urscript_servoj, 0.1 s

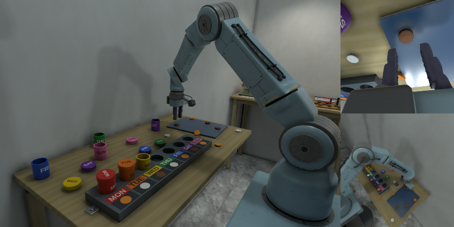R joints 6 40 -22 94 3 57 -51, 573 -195 54, 1 0 -100, 1 -100 1, 32. Torso joints 481. Base. Camera 73 586 343, 54 -79 -28, -82 -57 3
servoj([0.1133, 0.7024, -0.3803, 1.6400, 0.0545, 0.9977, -0.8943])
rq_move(142)
set_torso([0.481])
set_base([0.000, 0.000, 0.0000])

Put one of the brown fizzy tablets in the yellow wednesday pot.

servoj([0.1173, 0.7210, -0.3749, 1.6358, 0.0656, 0.9805, -0.8906])
